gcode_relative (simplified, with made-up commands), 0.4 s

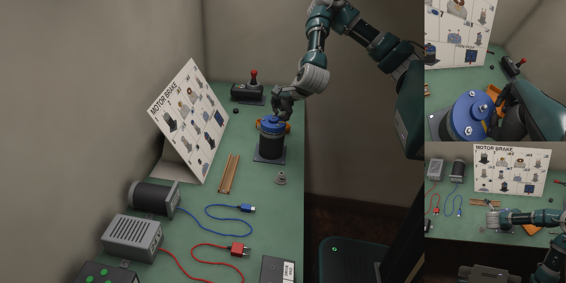R 447 -75 139, 4 -5 -100, 59 -81 7, 6, tips 17 32 106, 18 62 108, 6 43 72, -10 39 62, -21 40 56. Base. Camera 422 813 682, 23 -77 -59, -96 -26 -4

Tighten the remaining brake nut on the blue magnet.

G91 G1 X0.2 Y0.4 Z-0.5 A0.0 B0.1 C16.0 S5.4
M100 (middle) 0.0 -0.2 1.1
M100 (ring) 0.1 0.2 1.6
M100 (little) -0.9 0.0 2.3
M100 (base) -0.1 0.0 0.0
